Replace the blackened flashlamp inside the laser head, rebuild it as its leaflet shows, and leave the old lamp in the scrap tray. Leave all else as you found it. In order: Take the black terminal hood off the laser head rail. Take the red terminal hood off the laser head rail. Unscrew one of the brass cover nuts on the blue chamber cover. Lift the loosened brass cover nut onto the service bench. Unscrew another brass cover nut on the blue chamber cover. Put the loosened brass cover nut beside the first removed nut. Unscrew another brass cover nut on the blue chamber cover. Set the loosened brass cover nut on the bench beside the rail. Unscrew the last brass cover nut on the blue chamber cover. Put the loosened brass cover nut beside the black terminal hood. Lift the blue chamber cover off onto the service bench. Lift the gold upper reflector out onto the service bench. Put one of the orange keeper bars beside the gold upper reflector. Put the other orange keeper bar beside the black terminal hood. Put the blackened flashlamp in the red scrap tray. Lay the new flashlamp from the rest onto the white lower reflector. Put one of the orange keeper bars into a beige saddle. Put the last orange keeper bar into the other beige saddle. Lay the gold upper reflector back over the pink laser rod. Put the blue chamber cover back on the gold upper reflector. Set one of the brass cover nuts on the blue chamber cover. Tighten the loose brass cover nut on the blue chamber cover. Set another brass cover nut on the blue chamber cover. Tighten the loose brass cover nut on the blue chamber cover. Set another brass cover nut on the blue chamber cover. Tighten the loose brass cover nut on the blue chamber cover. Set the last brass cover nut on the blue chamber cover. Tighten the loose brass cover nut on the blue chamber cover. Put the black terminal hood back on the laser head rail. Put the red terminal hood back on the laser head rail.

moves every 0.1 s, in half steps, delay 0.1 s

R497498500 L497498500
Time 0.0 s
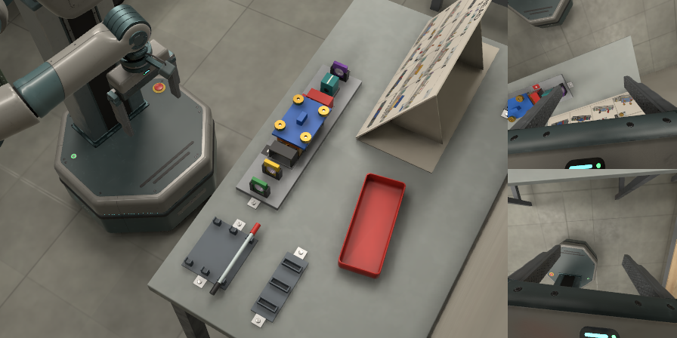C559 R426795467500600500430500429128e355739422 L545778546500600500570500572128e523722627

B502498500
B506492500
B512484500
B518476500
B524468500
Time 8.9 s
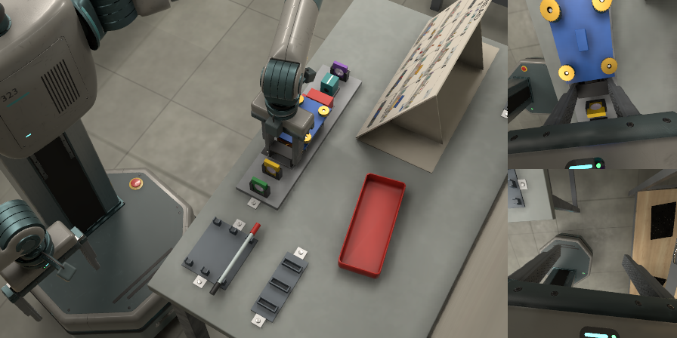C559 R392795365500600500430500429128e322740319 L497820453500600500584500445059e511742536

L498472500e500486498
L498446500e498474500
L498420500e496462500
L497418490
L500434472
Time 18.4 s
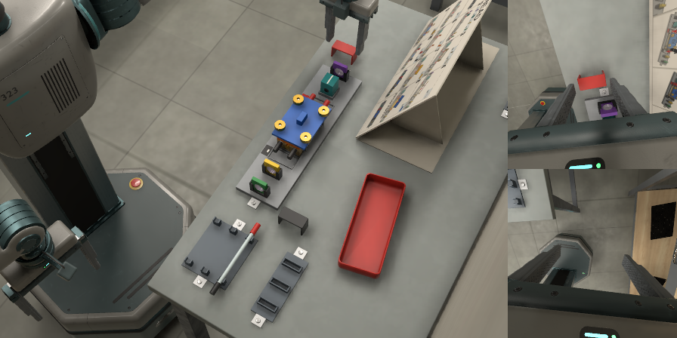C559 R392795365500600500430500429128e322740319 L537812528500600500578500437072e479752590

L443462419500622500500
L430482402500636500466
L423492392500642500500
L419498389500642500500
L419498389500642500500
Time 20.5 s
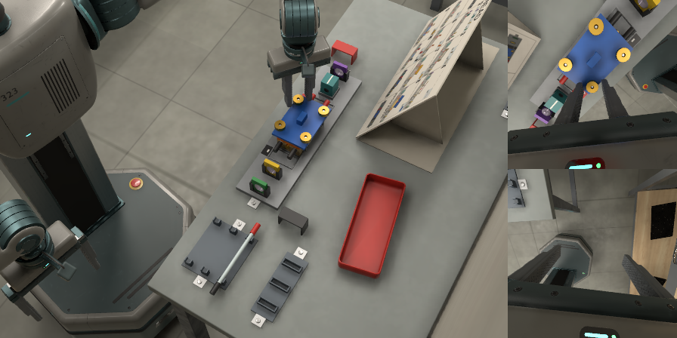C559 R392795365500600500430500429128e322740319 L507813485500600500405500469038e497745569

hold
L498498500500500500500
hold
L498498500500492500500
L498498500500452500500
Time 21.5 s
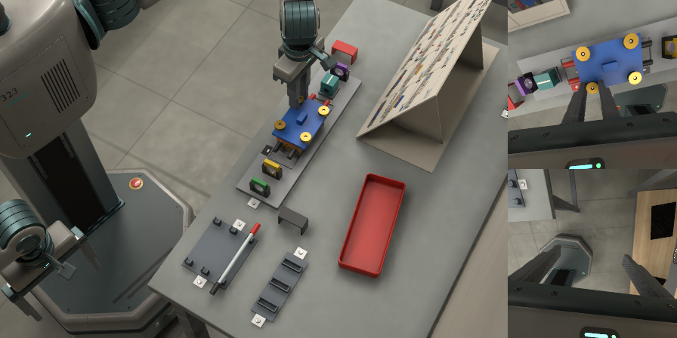C559 R392795365500600500430500429128e322740319 L507813485500600500457500410024e497745569

L498498500500348500500
L498498500500348500500
L498498500500348500500
L498498500500348500500e502496496
L498498500500348500500
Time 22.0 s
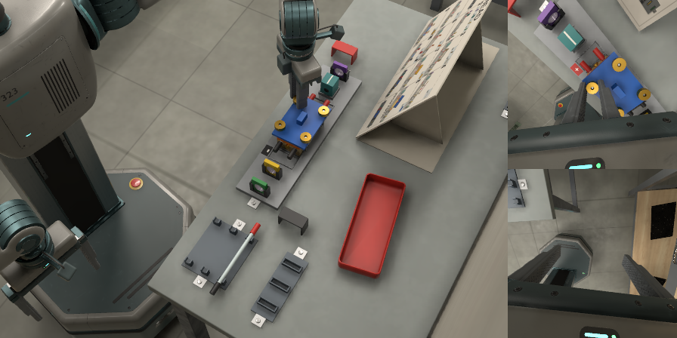C559 R392795365500600500430500429128e322740319 L507813485500600500558500419024e497745570

L498498500500348500500
L498498500500348500500
L498498500500348500500
L498498500500348500500e502494496
L498498500500348500500
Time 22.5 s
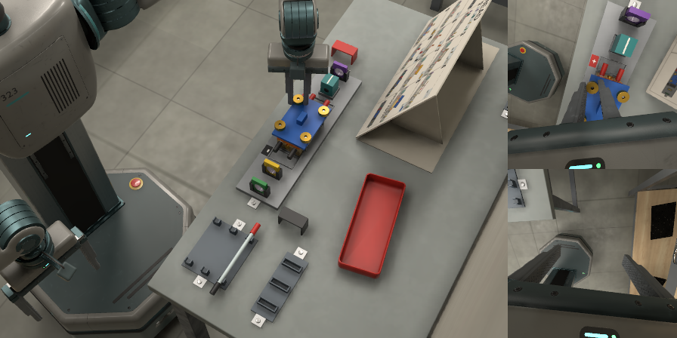C559 R392795365500600500430500429128e322740319 L507813485500600500599500512024e497745569

L498498500500348500500
L498498500500348500500
L498498500500348500500
L498498500500348500500
L498498500500348500500e502496496
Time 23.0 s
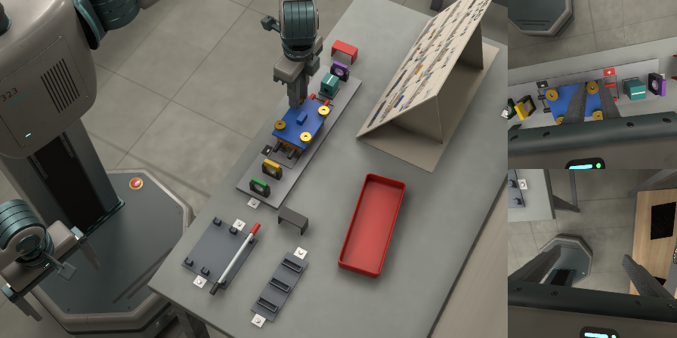C559 R392795365500600500430500429128e322740319 L507813485500600501538499593024e497745569

L498498500500348500500
L498498500500348500500
L498498500500348500500
L498498500500354500500
L498498500500424500500
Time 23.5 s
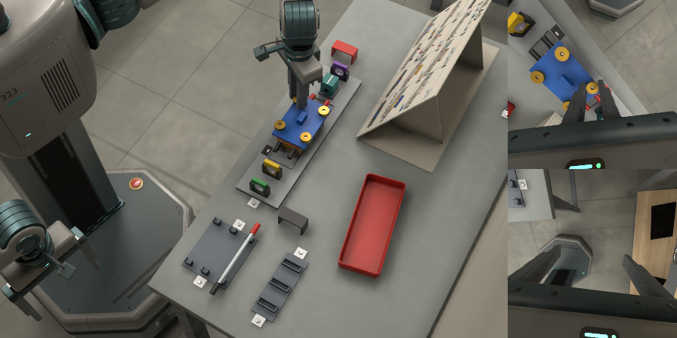C559 R392795365500600500430500429128e322740319 L507813485500600500438499578024e497745569

L498498500500516500510e500494500
L498498500500598500509
L498498500500636500500
L498496500500648500500
L498498502500652500500
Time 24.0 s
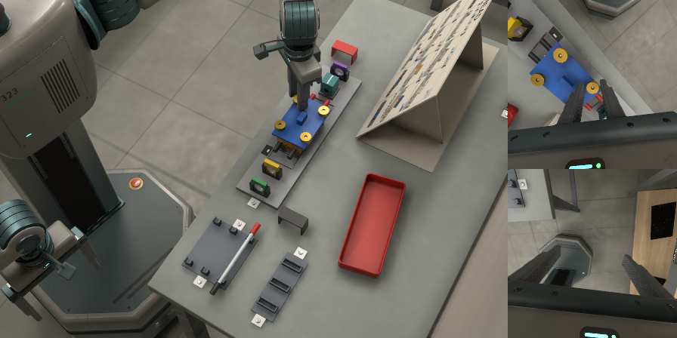C559 R392795365500600500430500429128e322740319 L507813485500600500480500598033e497745569

L498498500500652500500
L498498500500652500500e502496496
L498498500500652500500
L498496500500652500500
L498498500500652500500
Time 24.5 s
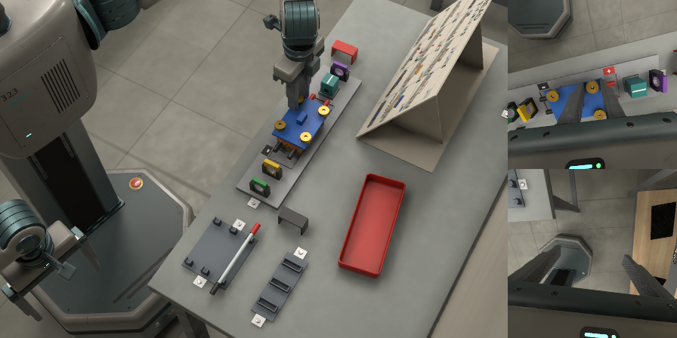C559 R392795365500600500430500429128e322740319 L507813485500600500576500565033e497745569

L498498500500652498500
L498498500500652498500e500496500
L498498502500652498500
L498496500500652500500
L496498500500652500500
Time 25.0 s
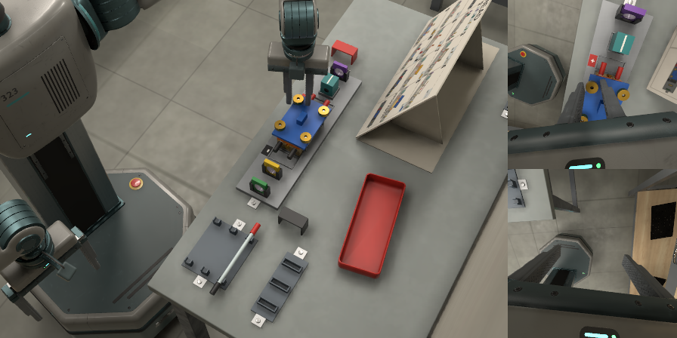C559 R392795365500600500430500429128e322740319 L507813485500600500593500464033e497745569

L496498500500652500500
L498498500500652500500
L498498500500652498500e500494498
L498498500500652498500
L498498500500652500500
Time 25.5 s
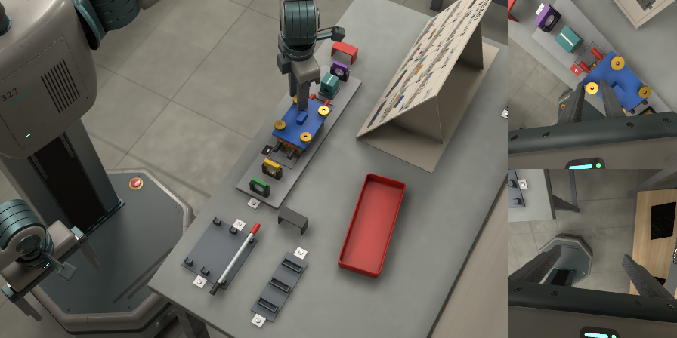C559 R392795365500600500430500429128e322740319 L507813485500600500514500401033e497745569

L496498500500652500500
L498498500500652500500
L498498500500652500500
L498498502500650500500
L498496500500592500500
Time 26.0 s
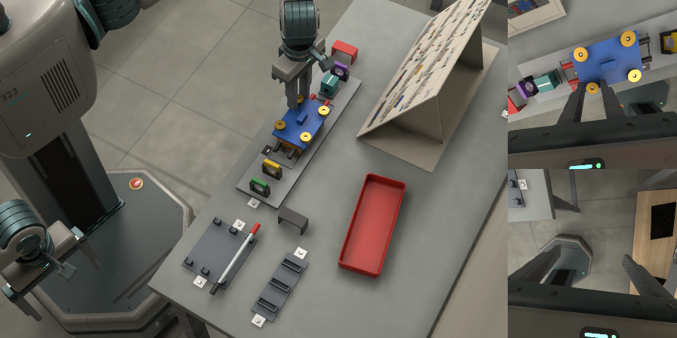C559 R392795365500600500430500429128e322740319 L507813485500600500420500440033e497745569

L496498500500500500500e500494500
L498498500500416500480
L498498500500368500500
L498498500500352500500
L498498500500348500500
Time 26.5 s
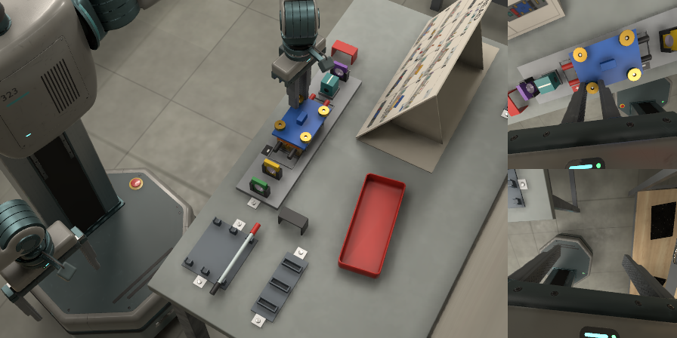C559 R392795365500600500430500429128e322740319 L507813485500600500449500414024e497745569

L498498500500348500500
L496498500500348500500e502498496
L496498500500348500500
L496498500500348500500
L498498500500348500500
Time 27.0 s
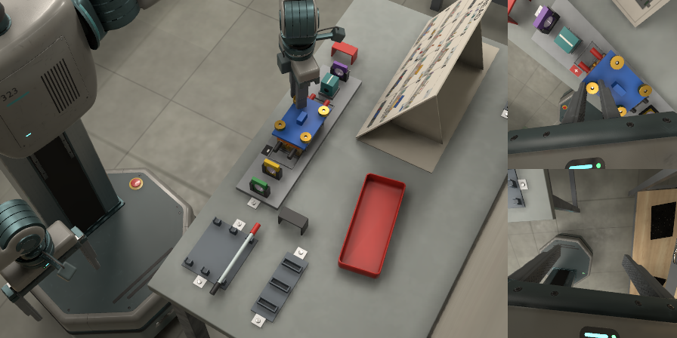C559 R392795365500600500430500429128e322740319 L507813485500600500551500414024e497745570

L498498500500348500500e502492494
L498498500500348500500
L498498500500348500500
L498498498500348500500
L498498498500348500500
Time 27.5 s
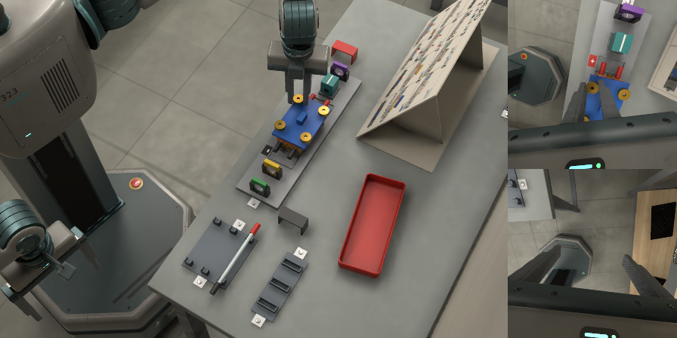C559 R392795365500600500430500429128e322740319 L507813485500600500600500503024e497745569

L498498498500348500500
L498498498500348500500
L498498500500348500500e502496496
L498498500500348500500
L498498500500348500500
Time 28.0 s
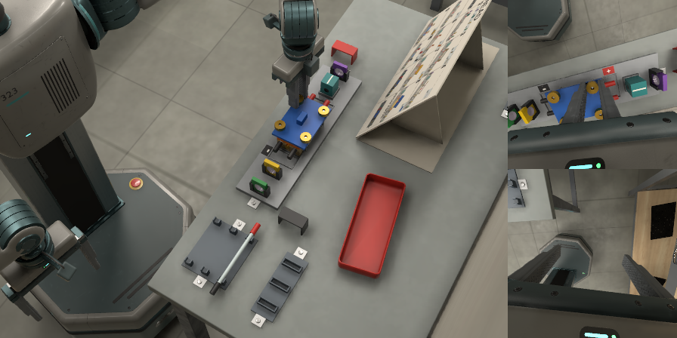C559 R392795365500600500430500429128e322740319 L507813485500600500545500589024e497745569

L498498500500348500500
L498498500500348500500
L498498500500348500500e500494498
L498498500500348500500
L498498500500370500500
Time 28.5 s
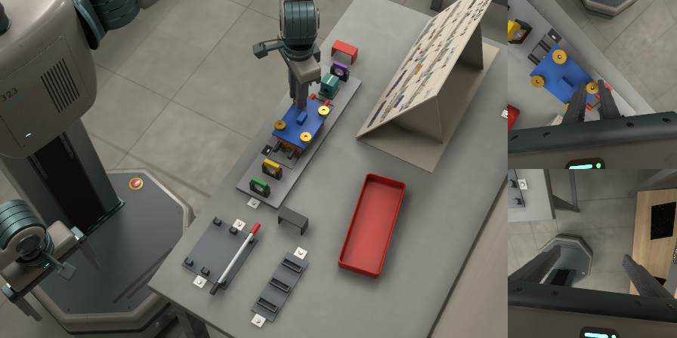C559 R392795365500600500430500429128e322740319 L507812485500600500444500583024e497744569

L498498500500414500500
hold
hold
hold
hold
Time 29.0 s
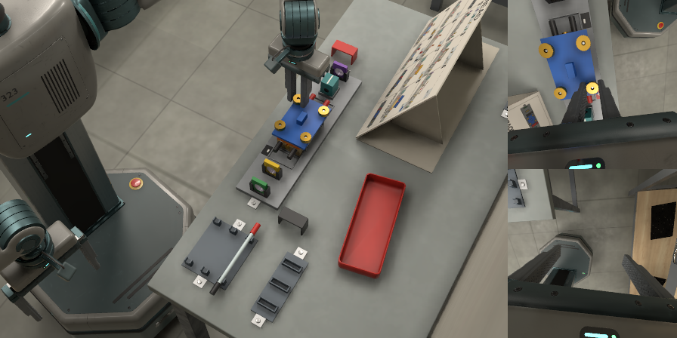C559 R392795365500600500430500429128e322740319 L507812485500600500417500556024e497744569

L498498500500546500510
L498498500500594500509
L498498500500634500500
L498498500500648500500
L498496500500652500500e502496498
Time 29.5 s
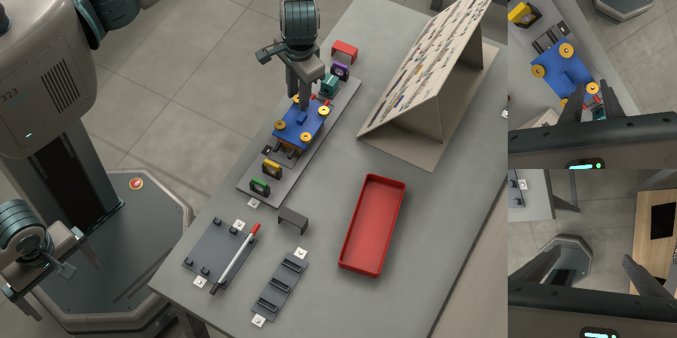C559 R392795365500600500430500429128e322740319 L507812485500600500464500593033e497745569

L498498502500652500500
L498496500500652500500
L498498500500652500500
L498498500500652500500
L498498500500652500500e502498496
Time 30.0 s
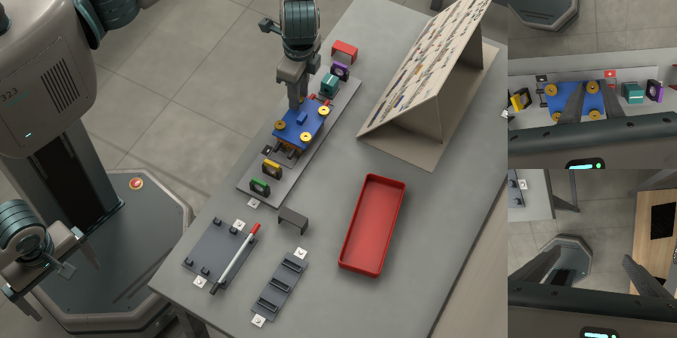C559 R392795365500600500430500429128e322740319 L507812485500600500564500576033e497745569

L498498500500652500500
L498498500500652500500
L498498500500652498500
L498498502500652498500e500498498
L498498502500652500500
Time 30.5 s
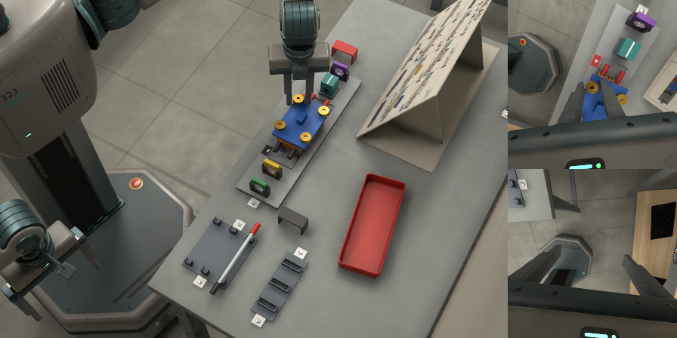C559 R392795365500600500430500429128e322740319 L507813485500600500598500480033e497745569

L498496500500652500500
L496498500500652500500
L496498500500652500500
L498498500500652500500e500494500
L498498500500650500500
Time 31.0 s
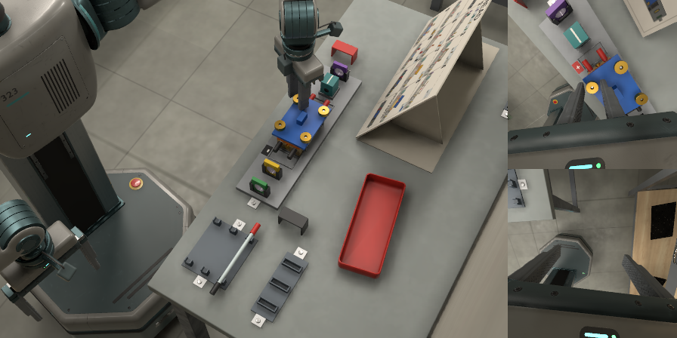C559 R392795365500600500430500429128e322740319 L507812485500600500530500405033e497745569

L498498500500650500500
L498498500500652500500
L498498500500652500500
L498498500500652500500
L498498500498646500500
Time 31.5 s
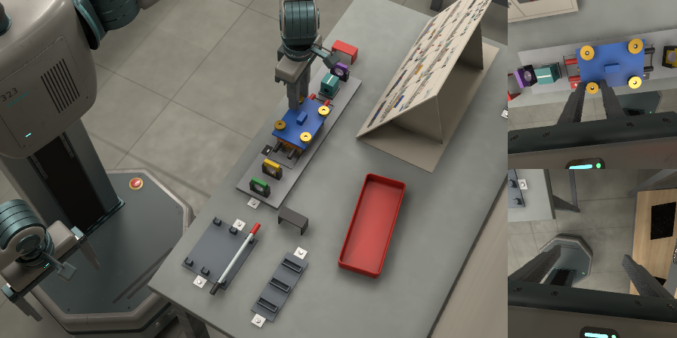C559 R392795365500600500430500429128e322740319 L507812485500600500431500427033e497745569

L498498500498576500500
L496498502500482500480e500494498
L498496500500402500500
L498496500500362500500
L498496500500352500500
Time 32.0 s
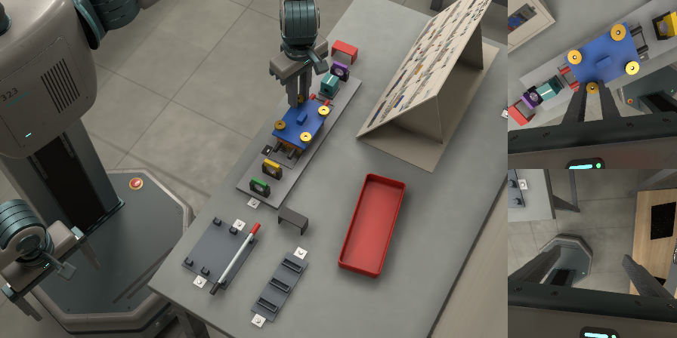C559 R392795365500600500430500429128e322740319 L507813485500600500435499424024e497745570

L498496500500348500500
L498496500500348500500
L498496500500348500500e502494494
L498496500500348500500
L498496500500348500500
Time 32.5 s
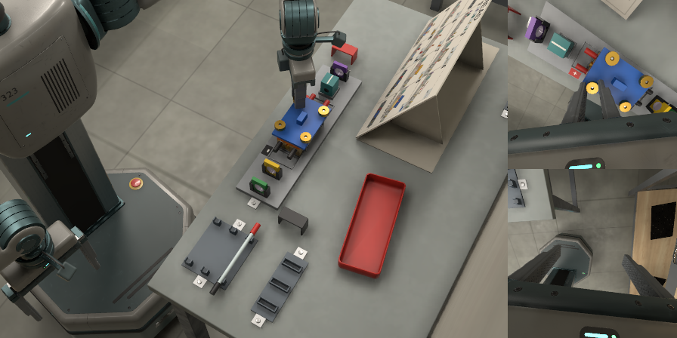C559 R392795365500600500430500429128e322740319 L507812485500600500536500407024e497745570

L498496500500348500500
L498496500500348500500
L498496500500348500500
L498496500500348500500e502494496
L498496500500348502500
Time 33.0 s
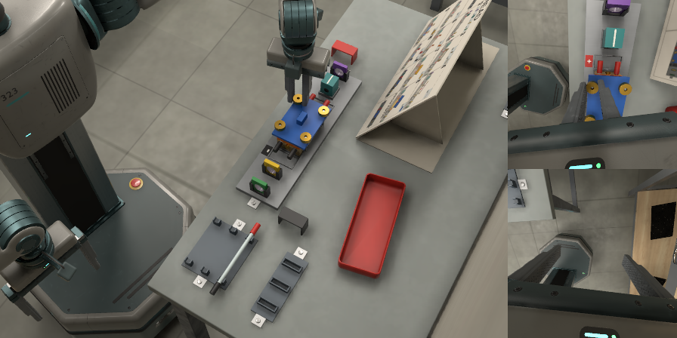C559 R392795365500600500430500429128e322740319 L507812485500600500599500486024e497745569

L498496500500348500500
L498496500500348500500
L498496500500348500500
L498496500500348500500
L498496500500348500500e502494496
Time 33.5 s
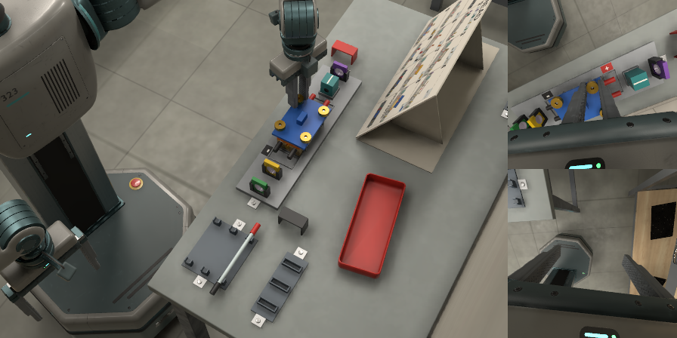C559 R392795365500600500430500429128e322740319 L507812485500600500560500580024e497745569

L498496500500348500500
L498496500500348500500
L498496500500348500500
L498496500500348500500
L498496500500348500500
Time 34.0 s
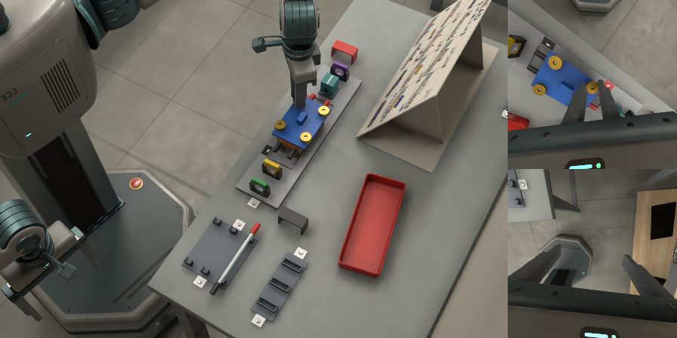C559 R392795365500600500430500429128e322740319 L507812485500600500459500591024e497745569

L498496500500348500500e500492498
L498496500500348500500
L498496500500398500500
L498496500500490500500
L498496500500576500510
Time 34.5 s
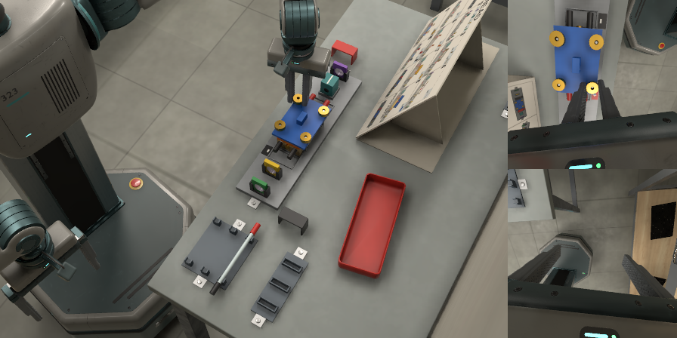C559 R392795365500600500430500429128e322740319 L507812485500600500405500531024e497744569

L498496500500628500500
L498496500500646500500
L496498502500652500500
L498498500500652500500e502496498
L498498502500652500500
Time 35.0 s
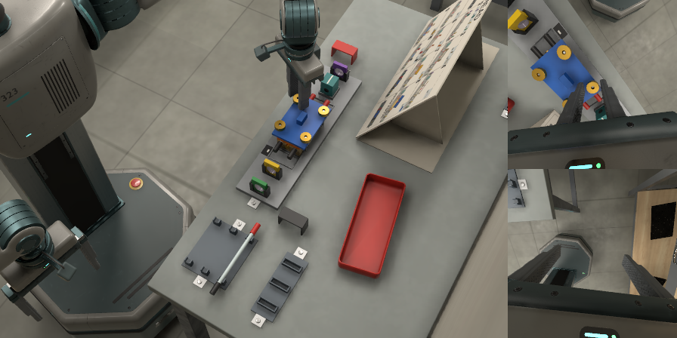C559 R392795365500600500430500429128e322740319 L507812485500600500472500596034e497745569

L498498500500652500500
L498498500500652500500
L498498500500652500500
L498498500500652500500
L498498500500652498500e502496494
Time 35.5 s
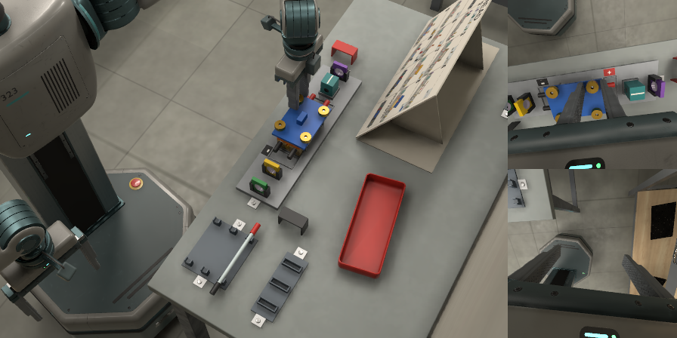C559 R392795365500600500430500429128e322740319 L507812485499600500571500571034e497745569

L496498500500652498500
L496498500500652498500
L498496500500652500500
L498498502500652500500
L498498500500652500500e500496500
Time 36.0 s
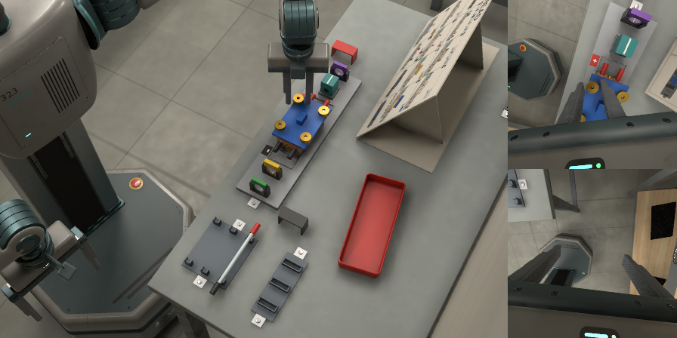C559 R392795365500600500430500429128e322740319 L507812485500600500598500483034e497745569

L498498500500652500500
L498498500500652500500
L498498500500652500500
L498498500500652498500
L498498500500652498500
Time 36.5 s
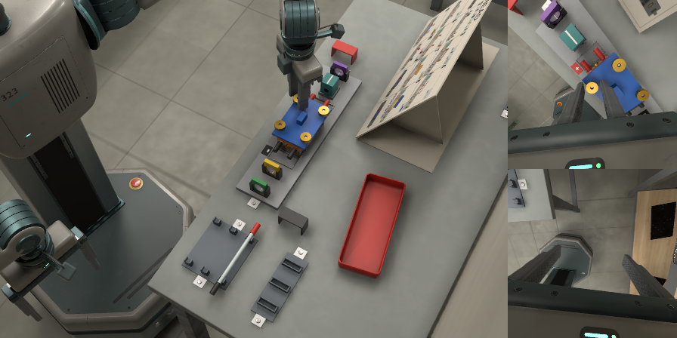C559 R392795365500600500430500429128e322740319 L507812485500600500522500402034e497745569

L498496500500652498500e500496500
L496498500500652500500
L496498500500652500500
L498498500500652500500
L498498500500636500500
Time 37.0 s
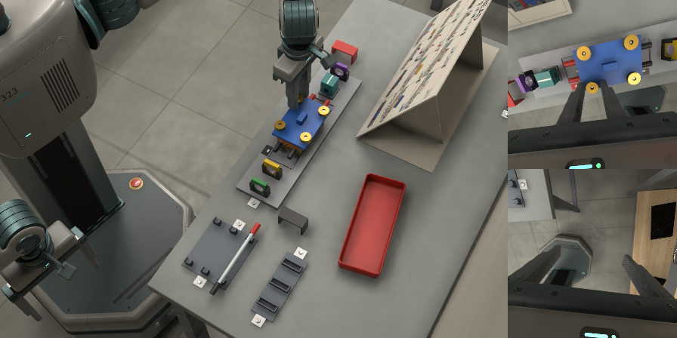C559 R392795365500600500430500429128e322740319 L507812485500600500425500434034e497745569

L498498500500594500500
L498498502500550500500
hold
L498496500
hold
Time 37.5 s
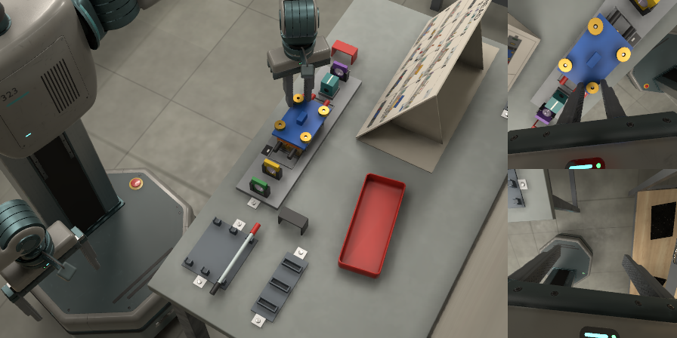C559 R392795365500600500430500429128e322740319 L507812485500600500404500470034e497745569

hold
hold
L498498500500452500479
L498498500500404500500e502496496
L498498500500364500500
L498498500500352500500
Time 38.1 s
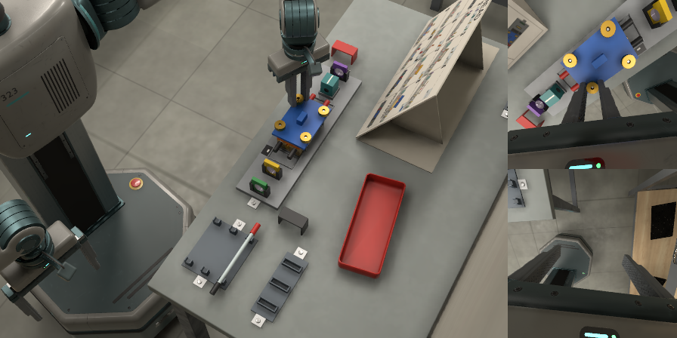C559 R392795365500600500430500429128e322740319 L507812485500600500424500435023e497745569

L496498500500350500500
L496498500500348500500e502496496
L496498500500348500500
L496498500500348500500
L496498500500348500500
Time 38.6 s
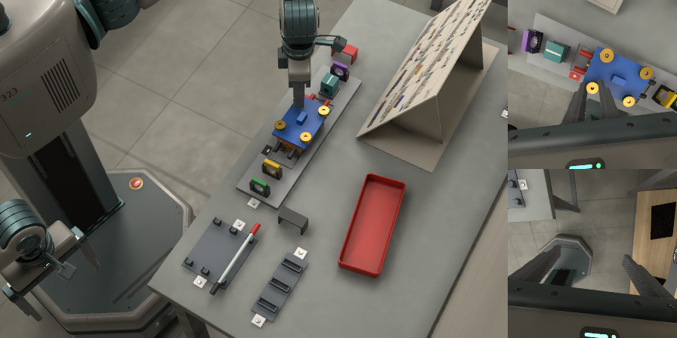C559 R392795365500600500430500429128e322740319 L507812485500600500519500402023e497745569

L496498500500348500500
L496498500500348500500e502498496
L498498500500348500500
L498500498500348500500
L498500498500348500500
